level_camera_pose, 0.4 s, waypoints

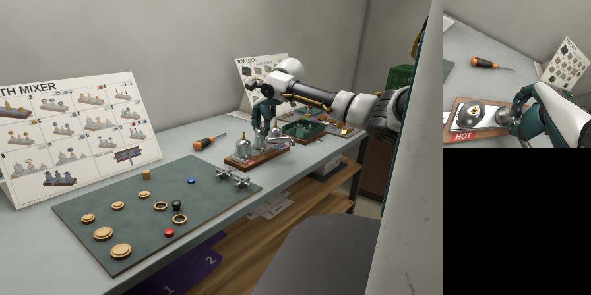R 137 336 936, 1 100 0, -33 0 95, 39, tips 15 19 124, 24 74 125, 6 73 125, -10 41 61, -21 39 56. Base. Camera 434, 1 39 92, 100 -2 0
R534584484501600500467500595039t500500500i500500500m500500500r500500500l500500500 B500500500

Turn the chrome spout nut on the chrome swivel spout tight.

R534584484500600500419500559039t499500500i500499500m500499500r500500502l500500502 B500499500
